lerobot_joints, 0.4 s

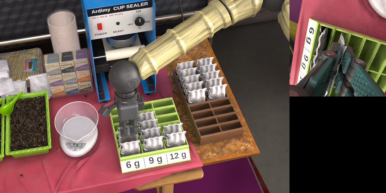R joints 118 34 60 102 110 74 18, 740 -118 112, 1 0 -100, 66 -75 0, 5. Torso joints 423. Base. Camera 235 640 1274, 34 -58 -74, -87 -48 -2
{"j1.pos": 117.7, "j2.pos": 33.7, "j3.pos": 60.1, "j4.pos": 101.7, "j5.pos": 110.1, "j6.pos": 73.6, "j7.pos": 17.8, "grip.pos": 4, "t1.pos": 422.9, "forward.pos": 0.0, "left.pos": 0.0, "turn_left.pos": 0.0}

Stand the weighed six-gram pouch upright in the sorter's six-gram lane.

{"j1.pos": 115.7, "j2.pos": 33.6, "j3.pos": 59.0, "j4.pos": 102.1, "j5.pos": 108.0, "j6.pos": 71.2, "j7.pos": 18.5, "grip.pos": 3, "t1.pos": 422.2, "forward.pos": 0.0, "left.pos": 0.1, "turn_left.pos": 0.0}
